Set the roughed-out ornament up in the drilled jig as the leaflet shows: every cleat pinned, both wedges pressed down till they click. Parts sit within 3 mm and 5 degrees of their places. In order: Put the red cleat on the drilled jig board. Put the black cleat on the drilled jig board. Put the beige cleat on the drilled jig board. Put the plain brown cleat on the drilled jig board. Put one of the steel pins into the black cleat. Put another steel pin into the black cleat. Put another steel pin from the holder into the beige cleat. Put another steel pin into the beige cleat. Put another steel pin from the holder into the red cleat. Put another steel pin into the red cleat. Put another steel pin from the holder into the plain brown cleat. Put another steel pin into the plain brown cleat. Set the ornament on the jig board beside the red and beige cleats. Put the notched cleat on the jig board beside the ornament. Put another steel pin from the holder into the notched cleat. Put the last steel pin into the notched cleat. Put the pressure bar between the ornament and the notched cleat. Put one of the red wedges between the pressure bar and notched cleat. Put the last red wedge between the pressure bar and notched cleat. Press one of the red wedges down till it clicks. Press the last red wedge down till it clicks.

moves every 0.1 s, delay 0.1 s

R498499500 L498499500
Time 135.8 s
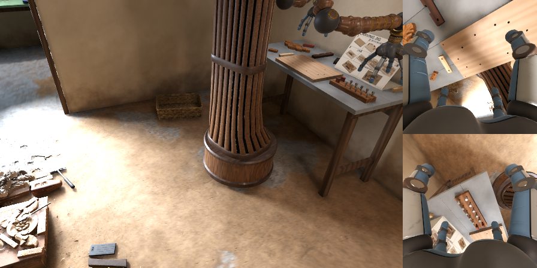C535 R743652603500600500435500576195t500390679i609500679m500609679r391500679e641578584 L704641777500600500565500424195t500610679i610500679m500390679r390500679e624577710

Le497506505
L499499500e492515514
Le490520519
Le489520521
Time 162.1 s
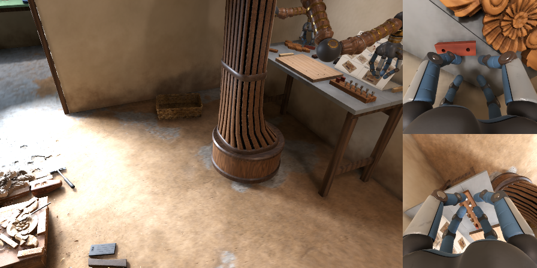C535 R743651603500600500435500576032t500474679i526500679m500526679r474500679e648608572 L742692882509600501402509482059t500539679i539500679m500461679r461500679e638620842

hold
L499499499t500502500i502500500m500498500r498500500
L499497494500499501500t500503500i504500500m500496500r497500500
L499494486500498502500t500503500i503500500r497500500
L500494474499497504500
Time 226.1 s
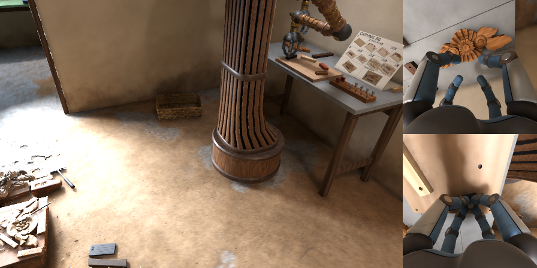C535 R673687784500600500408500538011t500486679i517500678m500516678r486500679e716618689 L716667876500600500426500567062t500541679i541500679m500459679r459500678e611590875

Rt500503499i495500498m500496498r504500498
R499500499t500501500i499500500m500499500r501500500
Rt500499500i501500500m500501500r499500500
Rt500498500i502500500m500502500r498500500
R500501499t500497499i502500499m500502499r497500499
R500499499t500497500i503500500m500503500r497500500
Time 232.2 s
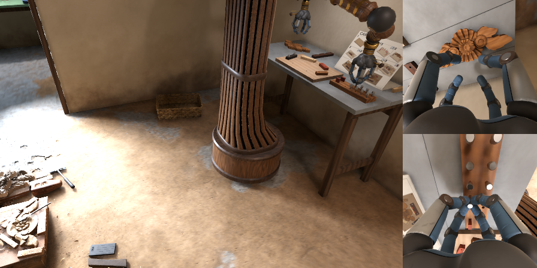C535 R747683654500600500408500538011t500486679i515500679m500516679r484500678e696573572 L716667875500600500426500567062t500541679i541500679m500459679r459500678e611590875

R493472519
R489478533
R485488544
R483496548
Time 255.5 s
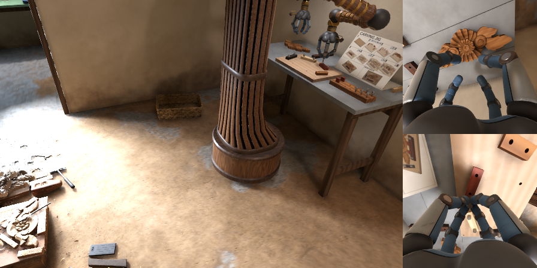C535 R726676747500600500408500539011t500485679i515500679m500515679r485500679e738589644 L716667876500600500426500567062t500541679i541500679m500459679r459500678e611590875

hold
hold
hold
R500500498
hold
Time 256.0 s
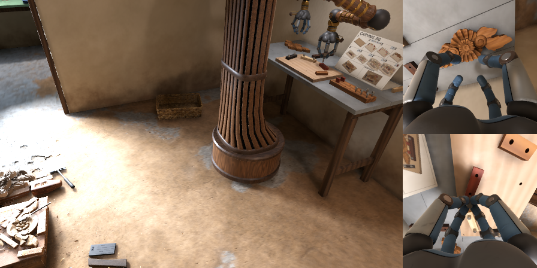C535 R726676747500600500408500539011t500485679i515500679m500515679r485500679e738589644 L716667876500600500426500567062t500541679i541500679m500459679r459500678e611590875

R499499498
hold
hold
R499505499
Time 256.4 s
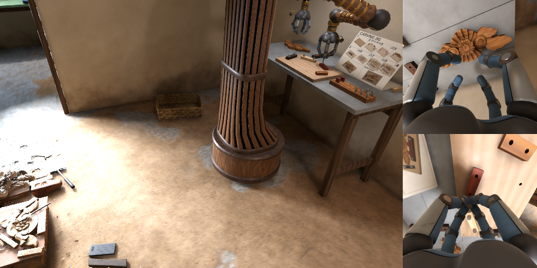C535 R726676747500600500408500539011t500485679i515500679m500515679r485500679e738590644 L716667876500600500426500567062t500541679i541500679m500459679r459500678e611590875

R499512498
R499516498
R500517498
R499516499m500492496
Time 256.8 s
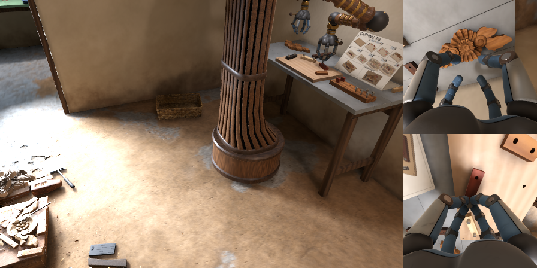C535 R726682746500600500408500539011t500485679i515500679m500515679r485500679e737592644 L716667876500600500426500567062t500541679i541500679m500459679r459500678e611590875

R499514499
R499508499
hold
hold
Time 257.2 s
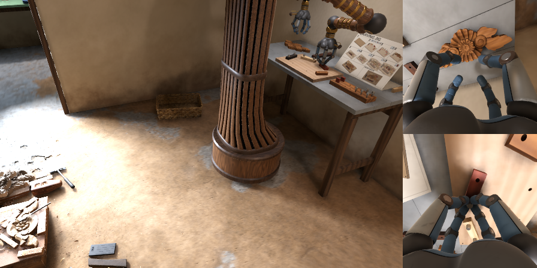C535 R726687746500600500408500538011t500485679i515500679m500515679r485500679e735595645 L716667876500600500426500567062t500541679i541500679m500459679r459500678e611590875

R500500499t500503499i495500498m500496498r505500498
R500501499t500499500i499500500m500499500r501500500
Ri501500500m500501500r499500500
Rt500498500i502500500m500502500r498500500
Rt500498500i503500500m500503500r497500500
R499500498t500497500i504500500m500503500r497500500
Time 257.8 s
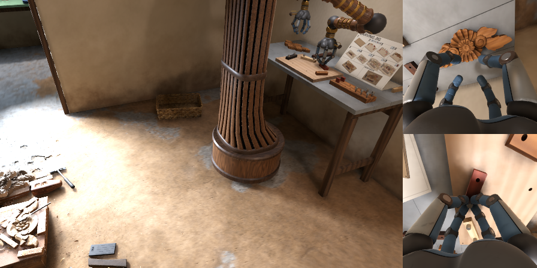C535 R726687747500600500408500538014t500483679i516500679m500516679r484500679e735595645 L716667876500600500426500567062t500541679i541500679m500459679r459500678e611590875

R499492498t500490500i510500500m500510500r490500500
R500485497t500489500i511500500m500510500r489500500
R501483491t500494500i507500500m500507500r493500500
R502485481t500499500i502500500m500502500
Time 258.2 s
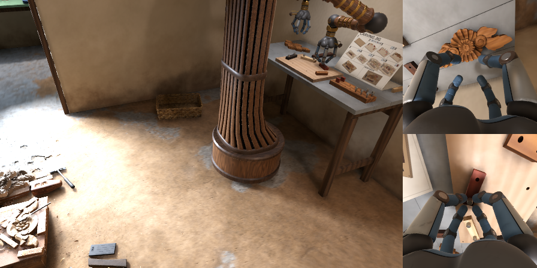C535 R726684746500600500408500539030t500475679i524500678m500524679r476500679e736593644 L716667876500600500426500567062t500541679i541500679m500459679r459500678e611590875

R504490467t500502500
R506495455r501500500
R506498450e491487455
R506499449
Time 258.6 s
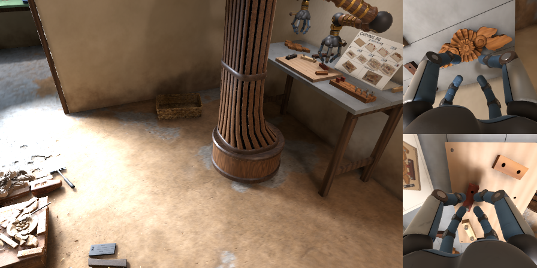C535 R728680733501600501408500539032t500474679i526500678m500526679r474500679e734589630 L716667876500600500426500567062t500541679i541500679m500459679r459500678e611590875

R507499449
R507500449
R507500450
R507500449
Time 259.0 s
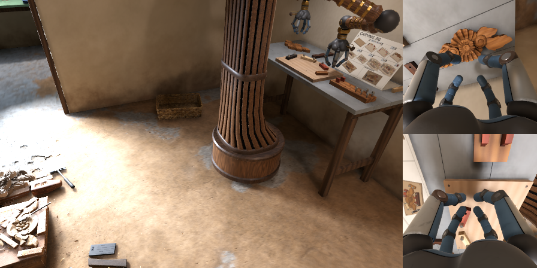C535 R731679710501600501408500538032t500474679i526500678m500526679r474500679e727583608 L716667876500600500426500567062t500541679i541500679m500459679r459500678e611590875

R507500449
R507500449
R506499450
R506500450
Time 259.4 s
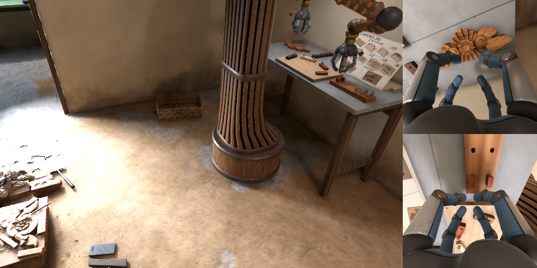C535 R735680688501600501408500538032t500474679i526500678m500526679r474500679e716576590 L716667876500600500426500567062t500541679i541500679m500459679r459500678e611590875

R507500450499500500500
R506500450
R507499450
R507500450
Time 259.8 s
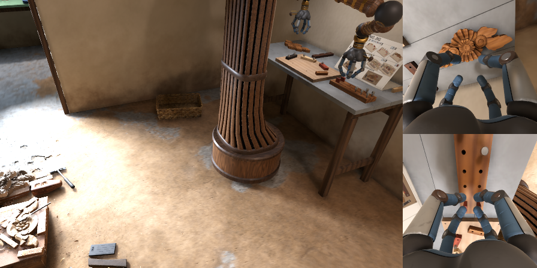C535 R738680665500600500408500538032t500474679i526500678m500526679r474500679e704567576 L716667876500600500426500567062t500541679i541500679m500459679r459500678e611590875

R505502453
R505503458
R504505470
R502507482
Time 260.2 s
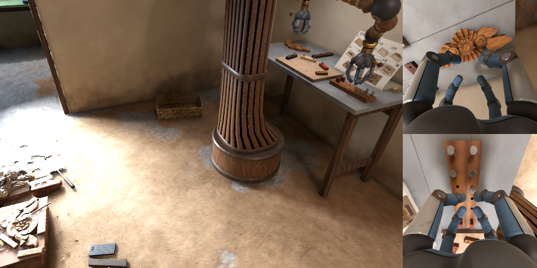C535 R741681645500600500408500538032t500474679i526500678m500526679r474500679e693560566 L716667875500600500426500567062t500541679i541500679m500459679r459500678e611590875

R500505492
hold
hold
hold
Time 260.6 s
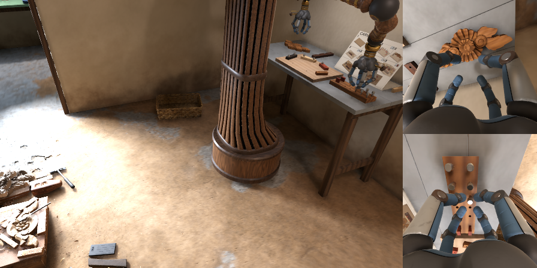C535 R742683639500600500408500538032t500474679i526500678m500526679r474500679e690560565 L716667875500600500426500567062t500541679i541500679m500459679r459500678e611590875

hold
hold
R499499501
hold
hold
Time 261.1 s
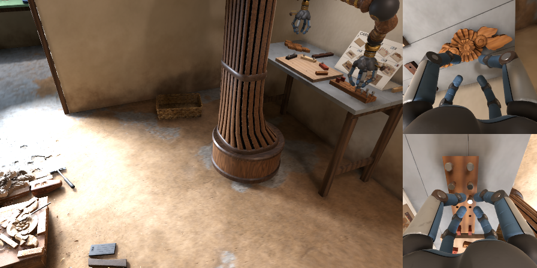C535 R741683640500600500408500538032t500474679i526500678m500526679r474500679e690560565 L716667875500600500426500567062t500541679i541500679m500459679r459500678e611590875

hold
R498504500t500505500i496500500m500496500r505500500
R498510501500500501500
R499511501t500505500i496500500m500495500r505500500
R499509500t500505500i495500500m500495500r505500500
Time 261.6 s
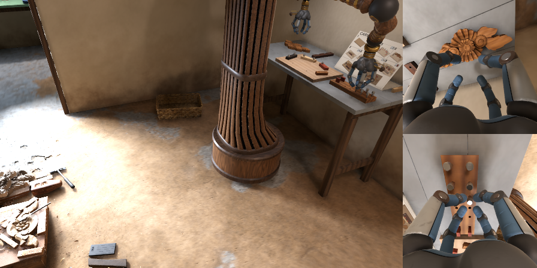C535 R741685640500600500408500538026t500478679i524500679m500524679r477500679e691561566 L716667875500600500426500567062t500541679i541500679m500459679r459500678e611590875

R499505500t500505500m500495500r505500500
Rt500505500i495500500m500495500r505500500
Rt500505500i495500500m500495500r506500500
Rt500505500i495500500m500495500r506500500
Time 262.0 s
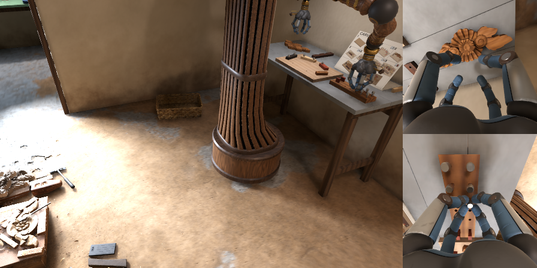C535 R741688640499600500408499538015t500484679i519500679m500518679r483500679e691563566 L716667875500600500426500567062t500541679i541500679m500459679r459500678e611590875

R499500500t500500499i495500500m500500499r501500500
R499499500t500503498i496500498m500495497r505500497
R499492500t500506496i492500495m500491495r509500494
R499482500
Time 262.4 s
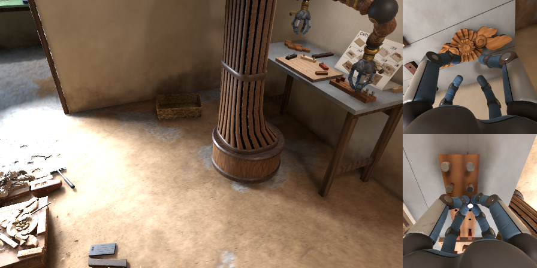C535 R741688640499600500408500538013t500485679i516500680m500517679r484500680e691563566 L716667876500600500426500567062t500541679i541500679m500459679r459500678e611590875

R499474501t500505498i494500496m500493497r508500496
R498469506r507500496
R495472520m499492496r508500496
R494477534t500505497i492500496r509500495
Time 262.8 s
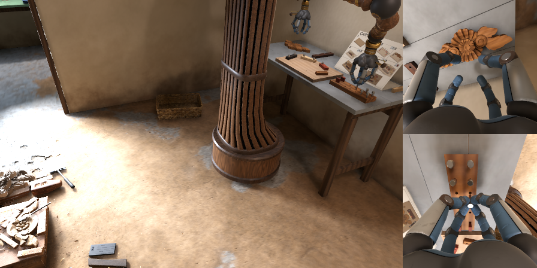C535 R741677641500600500408500538011t500486679i516500679m500517679r485500679e691556565 L716667875500600500426500567062t500541679i541500679m500459679r459500678e611590875

R493488544t500506497m499490495r510500495
R492497550i491500495
R491501551t500506497
R491501551
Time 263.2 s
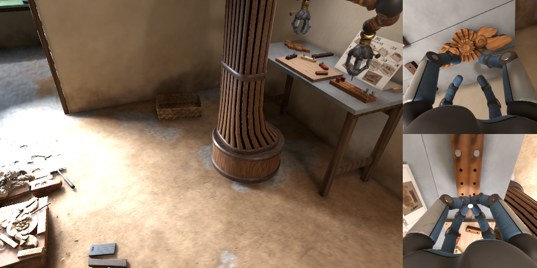C535 R738672660499600500408500538011t500486679i516500679m500516679r485500679e701559572 L716667876500600500426500567062t500541679i541500679m500459679r459500678e611590875

R491501550
R491501550
R491501551
R492501551
